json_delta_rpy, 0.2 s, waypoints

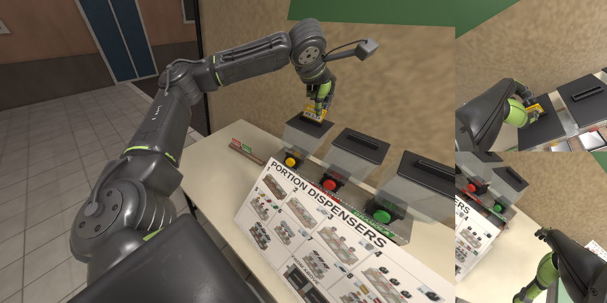R 330 -298 329, 0 1 -100, 100 1 0, 96, tips 15 -26 115, 21 120 115, 4 120 116, -13 121 113, -28 116 93. L 585 178 389, 12 -22 -97, -99 -7 -11, 14, tips 15 -32 124, 23 -61 125, 6 -61 125, -10 -40 66, -22 -39 59. Base. Head 47 43. Camera 79 60 615, 50 53 -68, 73 -68 0

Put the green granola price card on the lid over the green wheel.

{"right": {"position": {"x": -0.1, "y": 0.0, "z": 0.0}, "index": {"index_x": 0.0, "index_y": -0.2, "index_z": 0.1}, "middle": {"middle_x": 0.0, "middle_y": -0.1, "middle_z": 0.0}, "ring": {"ring_x": 0.0, "ring_y": 0.1, "ring_z": 0.0}, "little": {"little_x": -0.9, "little_y": 1.7, "little_z": -1.7}}, "left": {"position": {"x": 0.8, "y": 6.8, "z": 29.8}, "rotation": {"roll": 0.0, "pitch": -0.1, "yaw": 0.0}, "grip": 0.15, "thumb": {"thumb_x": 0.0, "thumb_y": -0.1, "thumb_z": 0.0}, "index": {"index_x": 0.0, "index_y": 0.1, "index_z": 0.0}, "middle": {"middle_x": 0.0, "middle_y": -0.4, "middle_z": -0.3}, "ring": {"ring_x": 0.0, "ring_y": -0.1, "ring_z": -0.1}, "little": {"little_x": 0.1, "little_y": 0.1, "little_z": 0.3}}, "base": {"forward": 0.0, "left": 0.1, "turn_left": 0.0}}
